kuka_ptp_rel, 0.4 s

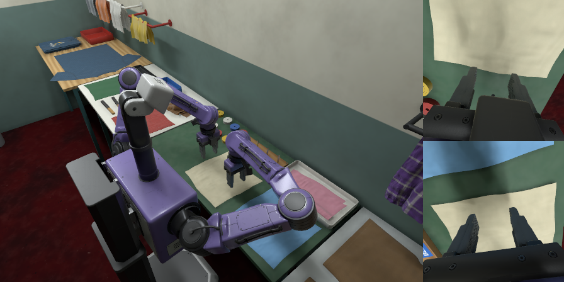R joints 117 39 81 122 -35 -104 28, 373 -81 66, 0 0 -100, -100 10 0, 52. L joints 155 28 40 122 -22 -74 -20, 394 128 66, 0 0 -100, -100 10 0, 55. Torso joints 543. Base. Camera -153 -616 887, 47 62 -63, 78 -62 -3

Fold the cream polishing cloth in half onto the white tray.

R: PTP_REL {A1 -1.81, A2 0.62, A3 -1.10, A4 2.07, A5 -3.61, A6 2.19, A7 -0.29}
R: GRIP(48.2)
L: PTP_REL {A1 -0.98, A2 -0.64, A3 -0.91, A4 2.36, A5 -2.98, A6 4.03, A7 0.89}
L: GRIP(46.4)
